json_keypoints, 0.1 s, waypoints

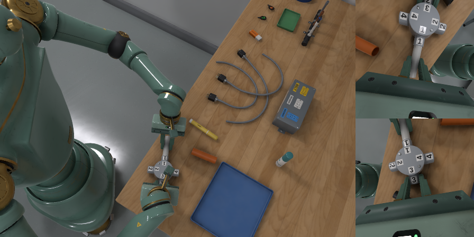R 449 -161 17, 8 49 -87, 99 -17 -1, 23. L 472 -22 15, -7 -42 -91, -99 17 0, 19. Camera 432 -388 990, 8 43 -90, 100 -6 6
{"right": {"points": [439.1, -220.0, 121.2, 427.1, -157.5, 17.2, 470.0, -164.9, 16.9]}, "left": {"points": [480.9, 27.8, 123.8, 452.9, -19.2, 15.2, 491.1, -25.8, 15.1]}}

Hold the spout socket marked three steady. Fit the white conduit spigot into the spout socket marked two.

{"right": {"points": [439.1, -221.6, 122.3, 431.6, -161.8, 17.2, 464.9, -167.5, 17.0]}, "left": {"points": [484.5, 40.5, 122.0, 465.9, -7.8, 13.1, 486.7, -11.2, 13.2]}}
